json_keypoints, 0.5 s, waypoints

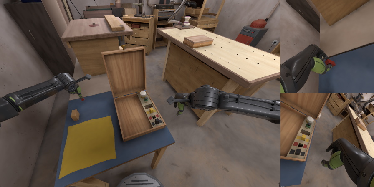R 424 -199 134, -1 -1 -100, 100 0 -1, 20, tips 15 22 124, 15 72 126, 6 43 74, -10 40 66, -22 40 59. L 604 399 63, -1 0 -100, -83 -56 1, 5, tips 15 -32 124, 16 -60 125, 6 -44 70, -10 -40 62, -21 -39 55. Base. Camera 105 -1 578, 70 -1 -71, -2 -100 0
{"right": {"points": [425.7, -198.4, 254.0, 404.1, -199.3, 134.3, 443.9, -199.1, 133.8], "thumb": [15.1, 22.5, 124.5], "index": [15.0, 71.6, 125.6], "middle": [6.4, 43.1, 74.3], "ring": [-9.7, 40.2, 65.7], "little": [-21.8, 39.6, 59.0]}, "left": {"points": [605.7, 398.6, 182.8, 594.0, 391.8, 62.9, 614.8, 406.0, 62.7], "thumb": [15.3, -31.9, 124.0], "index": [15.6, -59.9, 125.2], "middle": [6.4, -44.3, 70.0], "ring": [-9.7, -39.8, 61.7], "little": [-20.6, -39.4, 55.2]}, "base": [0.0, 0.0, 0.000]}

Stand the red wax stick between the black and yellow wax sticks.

{"right": {"points": [425.2, -198.7, 254.2, 403.8, -199.5, 134.5, 443.3, -199.3, 133.9], "thumb": [15.0, 22.6, 124.5], "index": [14.8, 71.2, 125.6], "middle": [6.4, 43.3, 74.6], "ring": [-9.8, 40.1, 65.7], "little": [-21.7, 39.6, 59.1]}, "left": {"points": [565.4, 304.2, 226.8, 562.9, 304.2, 106.4, 582.3, 309.0, 107.7], "thumb": [16.2, -42.9, 120.5], "index": [17.0, -49.2, 121.6], "middle": [6.5, -44.3, 65.7], "ring": [-9.6, -40.7, 57.6], "little": [-21.0, -40.4, 51.8]}, "base": [0.4, -0.1, 0.000]}
